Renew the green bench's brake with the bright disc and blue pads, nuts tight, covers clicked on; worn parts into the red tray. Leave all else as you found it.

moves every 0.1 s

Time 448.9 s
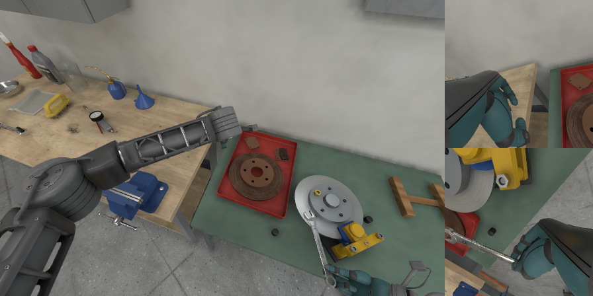C552 R581655263407500538501600502000t516541623i524555625m506554624r490543556e618614153 L503625358500600504523504403015t517474607i517432608m506457574r490459566e431578285

B514551501
B512543501
B510534501
B507524501
B504515500
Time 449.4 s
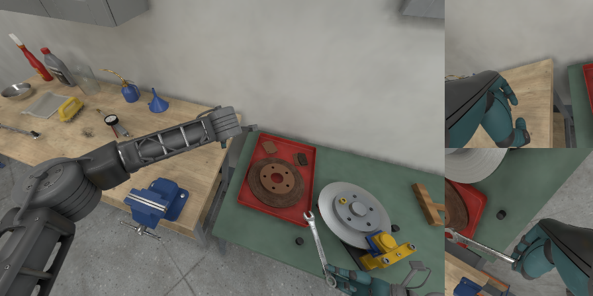C552 R581656263407500538501600502000t515541623i523555625m506554624r490543556e616614154 L503625358500600504522504403015t517474607i517432608m506457574r490459566e429578286

hold
hold
hold
hold
hold
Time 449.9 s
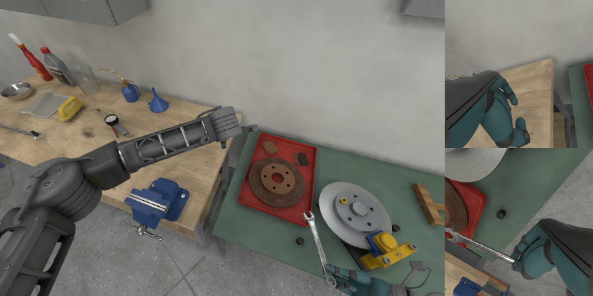C552 R581655262407500538501600502000t515541623i523555625m506554624r490543556e615614154 L503625358500600504522504403015t517474607i517432608m506457574r490459566e428578286

hold
hold
R507488498499505498500
R516478497498510495500e487497483
R532482494497515492500e472509481
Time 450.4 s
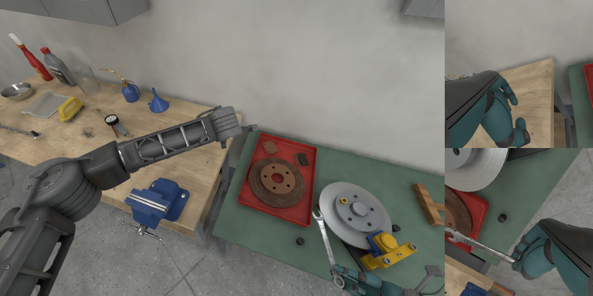C552 R586650262412506547507600499000t515541623i523555626m506554624r490543556e613612151 L503625358500600504523504403015t517474607i517432608m506457574r490459566e428578287

R546492492497519491500e467514484
R552497491496520491500e469515490
R553498492496520492500t504540474m498481488e479509494
R552498493496520491500e489503496
R552499492495520491500e489509501
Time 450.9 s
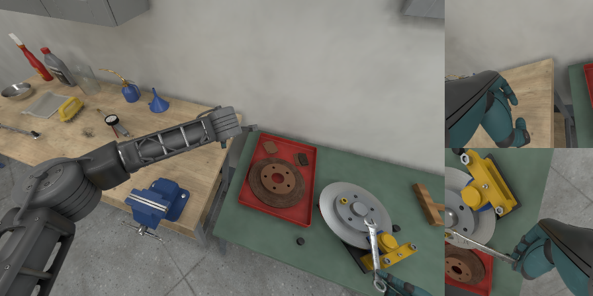C552 R615649258437524574521597486000t515541623i523555625m507554624r490543556e600618145 L503625358500600504523504403015t517474607i517432608m506457574r490459566e428578286

R552499492494520491500e492510504
R551499493494520492500
R551498494492521493500
R552498493491522493500
R551498494490522493500
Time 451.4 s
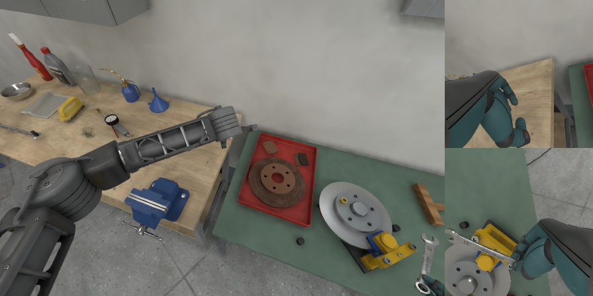C552 R645649255474543586524590463000t515541623i523555625m507554624r490543556e601619147 L503625358500600504523504403015t517474607i517432608m506457574r490459566e428578286

R551498494490523494500
R551498495490523494500e524492513
R551499495489523494500e525493516
R548506496489523495500e519504525
R543517497489523495500e516508527
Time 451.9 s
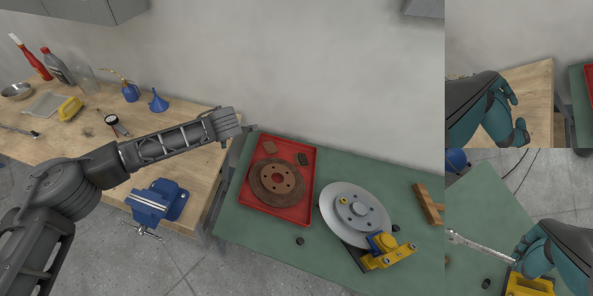C552 R673652252515560578510578438000t515541623i523555625m507554624r490543556e613618156 L503625358500600504523504403015t517474607i517432608m506457574r490459566e428578286

R529533498489521496500t503540474e507514526
R516545498491518497500e493527529
R505552500493514499500e479536532
R498554502494511500500e473538533
R497547503e472532529
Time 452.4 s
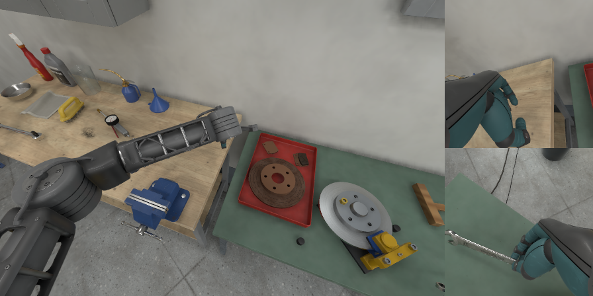C552 R681677251536570561493568427000t515541623i523555625m507554624r490543556e608631172 L503625358500600504523504403015t517474607i517432608m506457574r490459566e428578286

R498536502499502500500e475524523
R498520500e485513513
hold
hold
R500500500
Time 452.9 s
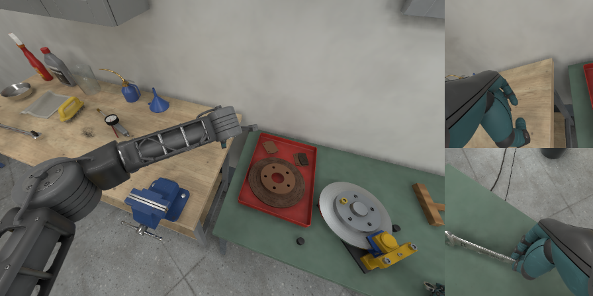C552 R680684251537570561492568427000t514541623i523555625m507554624r490543556e601638178 L503625358500600504523504403015t517474607i517432608m506457574r490459566e428578287

hold
R500502500499500499500e497502503
R500504500e494504506
R500505501500500500500e493505507
R500505501e493505507
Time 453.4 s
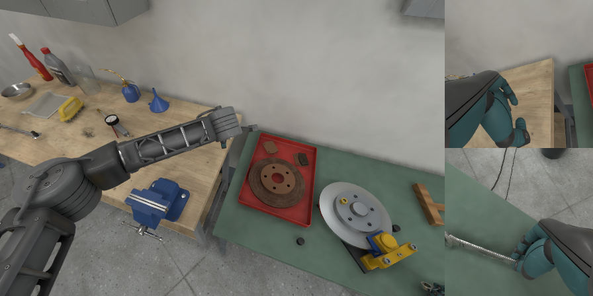C552 R680686251537570561492567426000t514541623i523554625m507555624r490543556e599640180 L503625358500600504523504403015t517474607i517432608m506457574r490459566e428578286

R500505500
R500505500t504539475i494474485
R500506499
R500499500
hold
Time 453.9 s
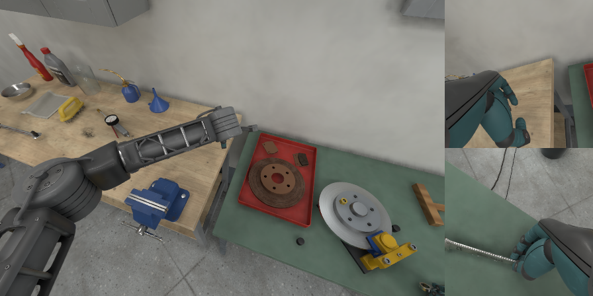C552 R680687251537570560492567426000t514540623i524553625m507554624r490543556e598640181 L503625358500600504523504403015t517474607i517432608m506457574r490459566e428578286

R500500500
hold
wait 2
R500499500t503528486i496484492m498486492
R500498501t500507498i499496499m500497499
R500496502t500499500i499502500m501501500
